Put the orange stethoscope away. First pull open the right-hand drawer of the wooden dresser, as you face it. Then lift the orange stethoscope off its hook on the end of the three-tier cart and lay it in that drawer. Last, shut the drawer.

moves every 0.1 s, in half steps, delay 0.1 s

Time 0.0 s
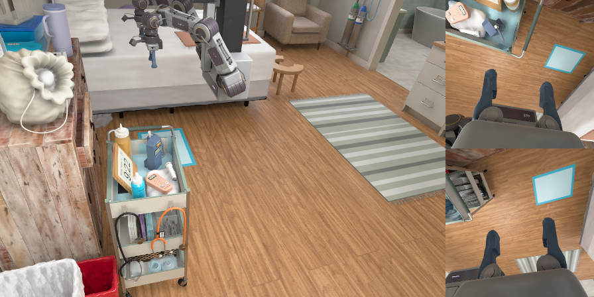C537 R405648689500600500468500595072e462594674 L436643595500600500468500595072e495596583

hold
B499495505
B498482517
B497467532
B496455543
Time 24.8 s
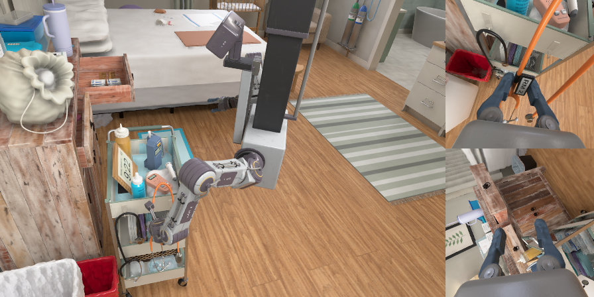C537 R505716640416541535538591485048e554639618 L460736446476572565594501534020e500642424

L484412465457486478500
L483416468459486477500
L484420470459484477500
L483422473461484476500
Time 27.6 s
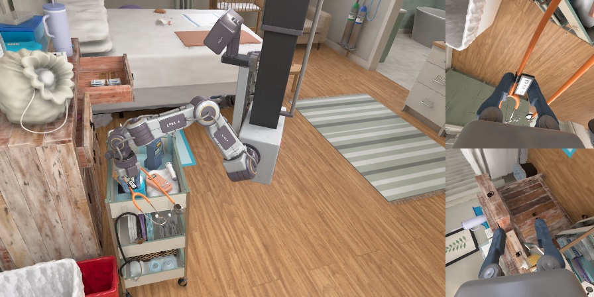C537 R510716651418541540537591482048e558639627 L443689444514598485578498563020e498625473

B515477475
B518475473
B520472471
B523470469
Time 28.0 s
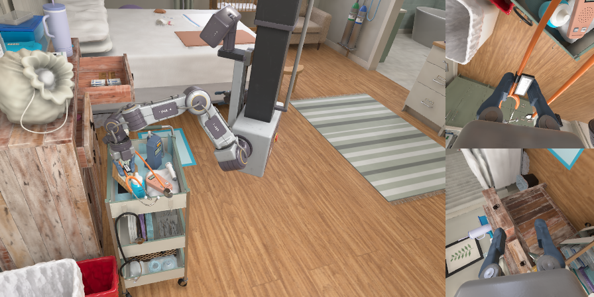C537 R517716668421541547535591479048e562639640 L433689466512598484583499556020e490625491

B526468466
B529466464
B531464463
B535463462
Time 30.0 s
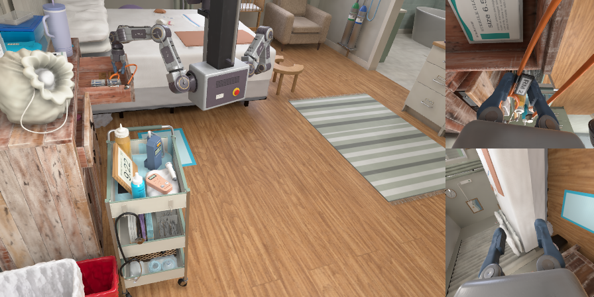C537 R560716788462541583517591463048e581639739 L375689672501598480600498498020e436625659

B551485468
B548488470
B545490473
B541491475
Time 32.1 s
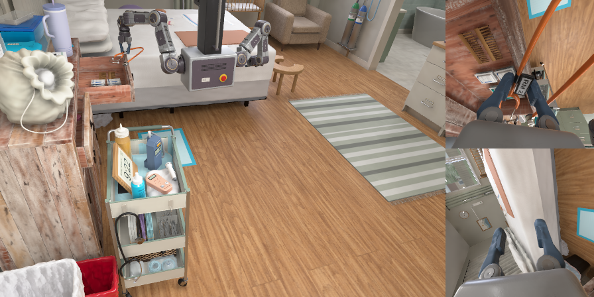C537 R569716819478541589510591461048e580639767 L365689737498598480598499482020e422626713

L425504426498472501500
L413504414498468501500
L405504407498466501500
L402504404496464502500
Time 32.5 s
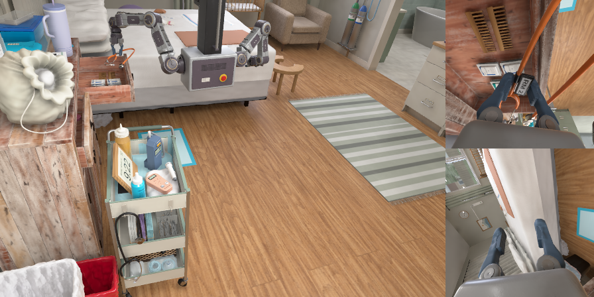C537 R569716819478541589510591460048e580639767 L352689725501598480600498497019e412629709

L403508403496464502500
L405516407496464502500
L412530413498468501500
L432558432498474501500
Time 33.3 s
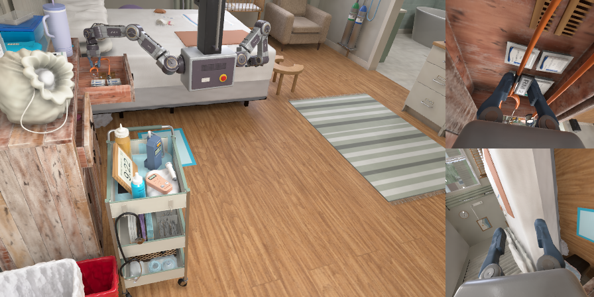C537 R569716819478541589510591460048e580639767 L329705701506598479596499527019e391645701

L500580500
L501560502
L501546502
L501528502
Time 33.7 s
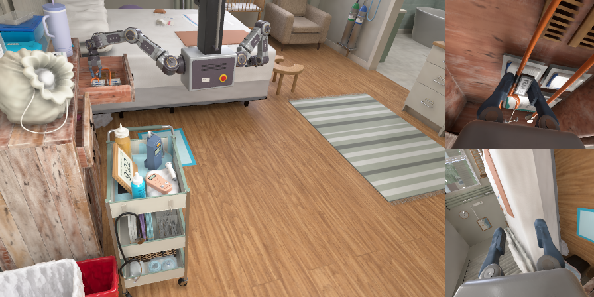C537 R569716819478541589510591460048e580639767 L329718701506598479596500527019e389649702

L500514500
hold
hold
L502502499500498500522
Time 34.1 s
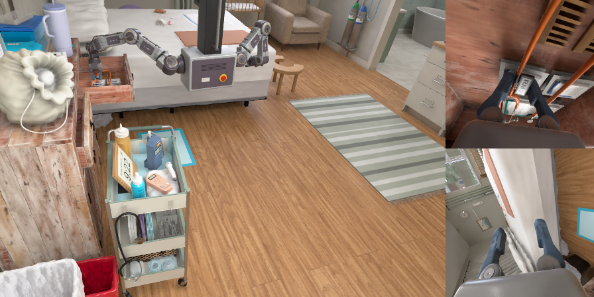C537 R569716819478541589510591460048e581639767 L329720701506598480596500527019e389649702

hold
hold
hold
hold
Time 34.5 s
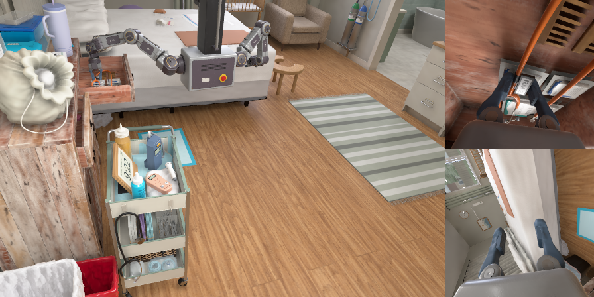C537 R569716819478541589510591460048e581639767 L329720701506598480596500528027e389649702

hold
L499504498
hold
L499500498
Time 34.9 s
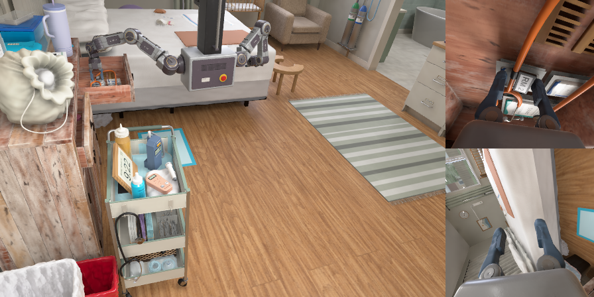C537 R569716819478541589510591461048e581639767 L329720701506598480596500528042e389649702

L499484498
L500464500
L503438503501500502500
L511422506504500505500
L525410513509500511500
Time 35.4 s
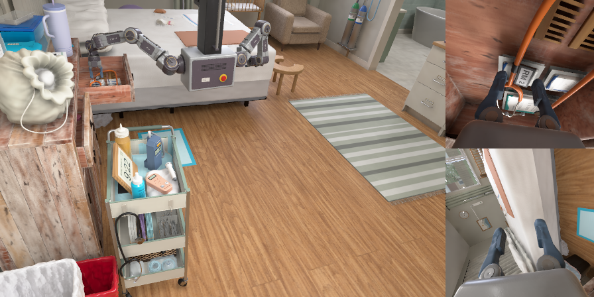C537 R569716819478541589510591461048e580639767 L329714701506598480596500528042e391645702

L542406514515498519500
L550406519519496522500
L552412518520494524500
L544428515517496519500
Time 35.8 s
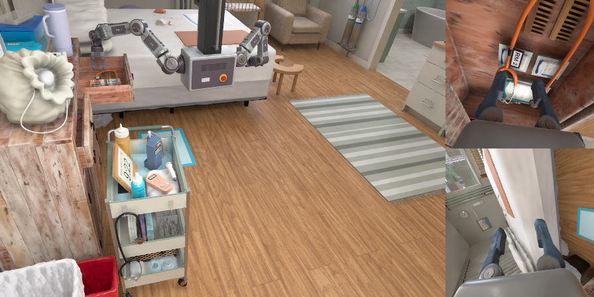C537 R569716819478541589510591461048e581639767 L337697705493599490595509530042e405630701

L534446513513498514500
L519468509508498507500
L509484505
hold
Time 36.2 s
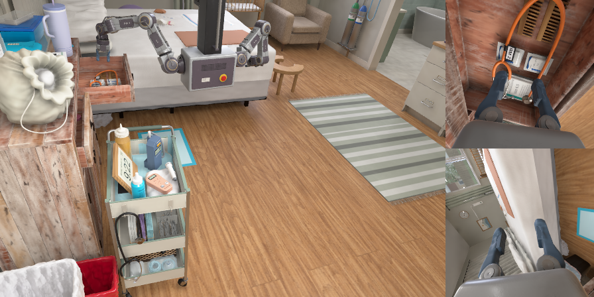C537 R569716819478541589510591461048e580639767 L341690706487599495594514531042e412625699

hold
hold
hold
hold
Le502496490
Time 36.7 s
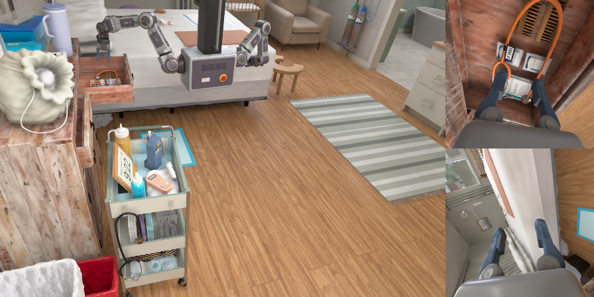C537 R569716819478541589510591460048e580639767 L341690706487599496594514532042e412624699

L503500503499500503460
L520502515498500505460
L541502532498500510460
L565504552496500515500
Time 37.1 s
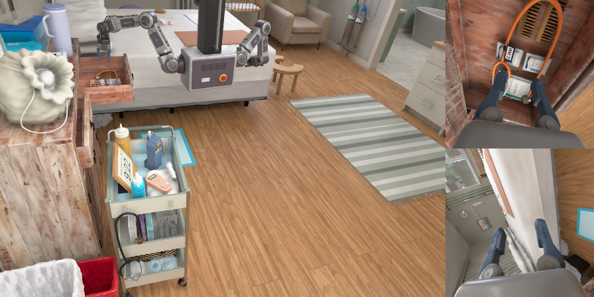C537 R569716819478541589510591460048e581639767 L344690708484599495593516532027e416623700

L585504567493500519500
L600506575490500522500
L607506581491500524500
L610508582492500526500e621498535
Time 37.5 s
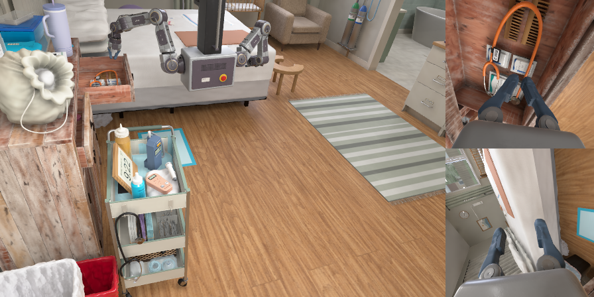C537 R569716819478541589510591461048e581639767 L357690719474596491591528531000e433620708

L606518579492500526500e608506526
L592546568492500526500e577510520
L572576553491500524500e537512523
L544604533492500521500e489514529
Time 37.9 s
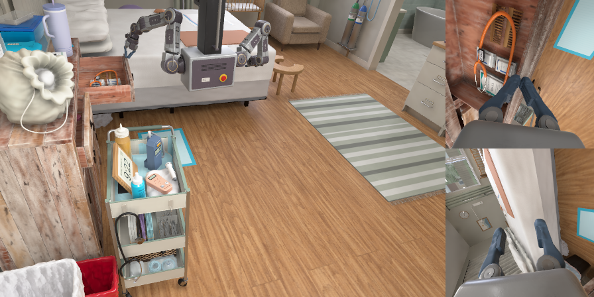C537 R569716819478541589510591461048e580639767 L373695732459590486586543529000e448621712

L513610514494500520500e455518536
L480588496495502518500e446522540
L454556486495502518500e450524536
L433526478494500516500
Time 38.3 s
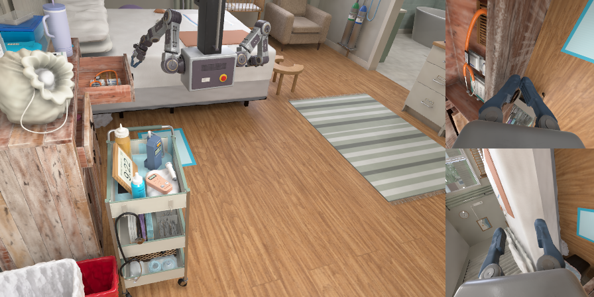C537 R569716819478541589510591460048e580639767 L375711734449584483580554527000e441624718

L418510474494500516500
L394502465495500518500
L374498459496500520500
L365496454494500520500e431534522
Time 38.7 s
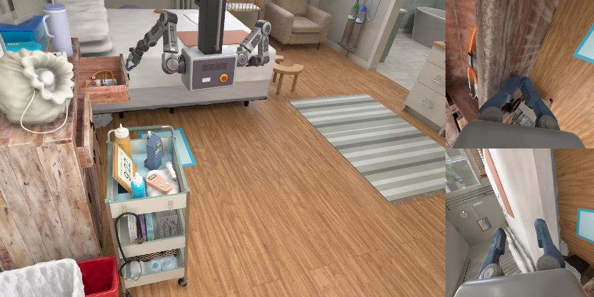C537 R570716819478541589510591460048e580639767 L363714730442579480575561525000e433628722

L363494455494500520500e428538521
L363492455494500520500
L363492455494500520500
L363490455493500523500
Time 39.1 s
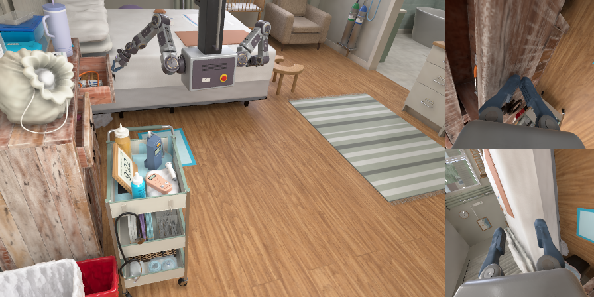C537 R570716819478541589510591460048e581639767 L342714723434572478568570523000e420634725

L363490455493500523500
L363488455493500523500
L368488457494500520500
L386488462494500516500
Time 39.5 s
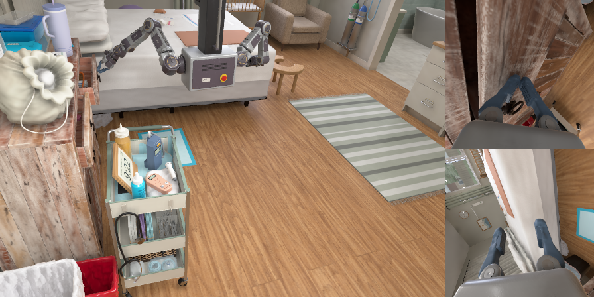C537 R570716819478541589510591460048e581639767 L321714716427563475560578520000e408643724

L405488469495500513500
L425490475
L443490480
L461492487
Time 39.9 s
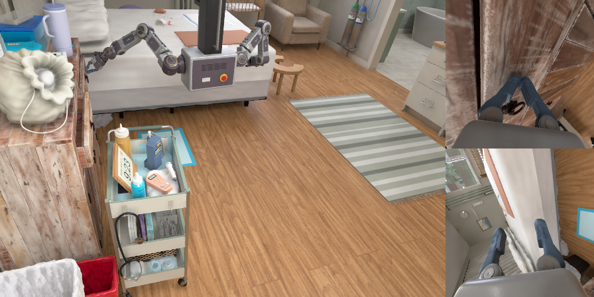C537 R570716819478541589510591461048e581639767 L307713711423558474555581518000e400649722

hold
hold
hold
L489492496501500502540
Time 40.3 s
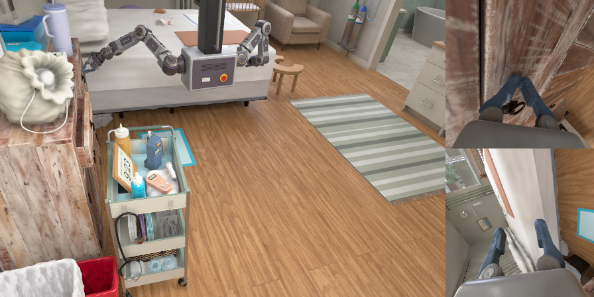C537 R570716819478541589510591461048e581639767 L305713710423558474555582518000e399650721

L505488502501500502540
L527482507501500502540
L559476519500500500540
L588476530499500498540
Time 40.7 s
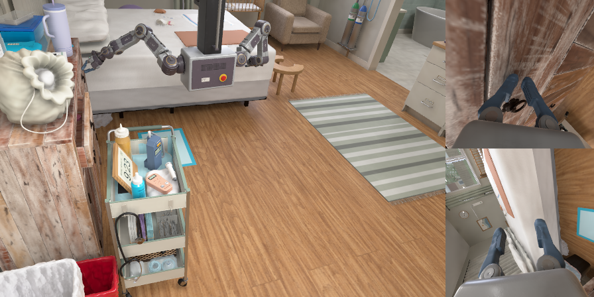C537 R568716819478541589510591460048e581639767 L308711711422557474554582519015e403647722

L601472533499500498540
L598472532500500500540
L582474526500498500539
L564482519
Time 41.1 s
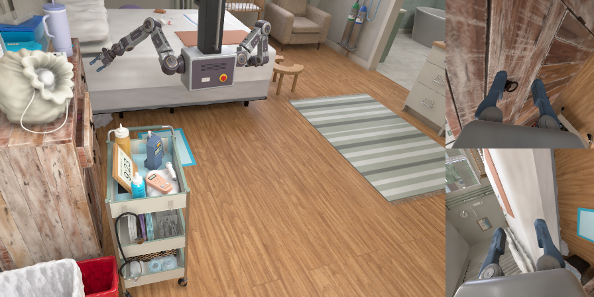C537 R569716819478541589510591461048e581639767 L324706717422557475554582518050e416638726

L540488510
hold
hold
L501500502
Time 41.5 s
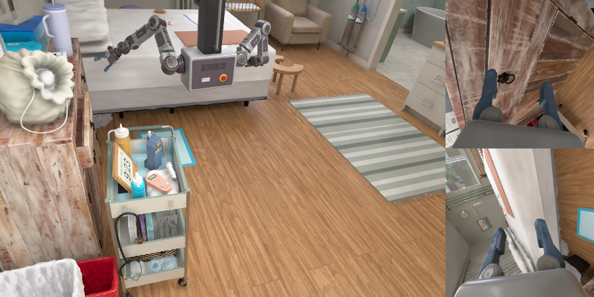C537 R569716819478541589510591460048e581639767 L329705718422557474554582519071e420636727

hold
hold
hold
hold
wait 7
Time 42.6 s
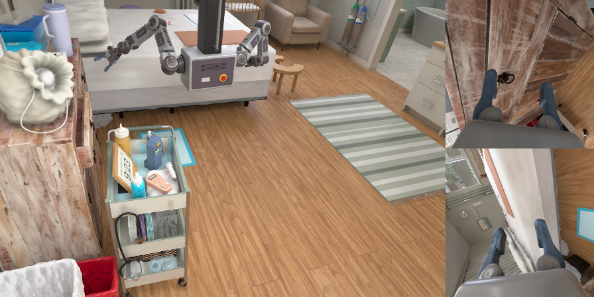C537 R569716819478541589510591460048e581639767 L329705719422557474554582519071e420637727

hold
hold
hold
hold
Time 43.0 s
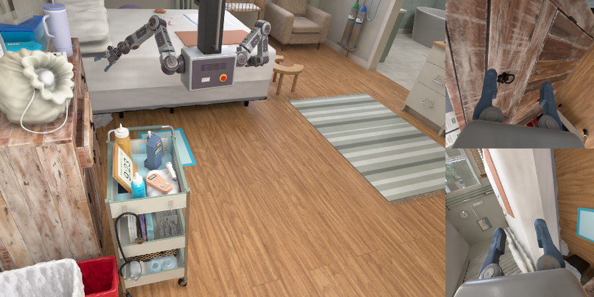C537 R569716819478541589510591460048e581639767 L329705719422557474554582519071e420637727

done
